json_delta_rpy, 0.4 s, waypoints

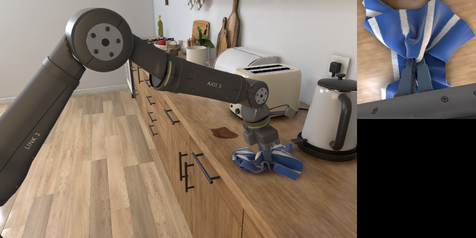R 756 131 918, 31 0 -95, 0 -100 0, 6. Camera 333 -446 1356, 24 88 -41, 96 -28 -4

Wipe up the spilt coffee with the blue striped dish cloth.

{"arm": {"position": {"x": -41.1, "y": 91.7, "z": -2.2}, "rotation": {"roll": 0.0, "pitch": 0.4, "yaw": 0.2}, "grip": 0.05}}
